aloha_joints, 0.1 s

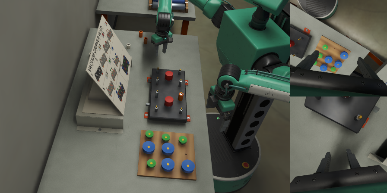R joints 115 59 -114 131 -82 80 -37, 427 -247 99, 0 0 -100, 96 29 1, 44. L joints -8 120 24 120 123 -87 37, 425 381 264, 0 0 -100, 0 100 0, 110. Torso joints 581. Base. Camera 945 1016 1151, -23 -65 -72, -96 28 5
[-0.140, 2.095, 0.418, 2.091, 2.142, -1.514, 0.653, 1.00, 2.007, 1.029, -1.981, 2.294, -1.429, 1.396, -0.653, 0.40, 0.581, 0.000, 0.000, 0.000]

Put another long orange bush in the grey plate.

[-0.141, 2.096, 0.418, 2.090, 2.142, -1.514, 0.653, 1.00, 2.023, 1.183, -2.011, 2.273, -1.462, 1.448, -0.813, 0.40, 0.580, 0.000, 0.000, 0.000]
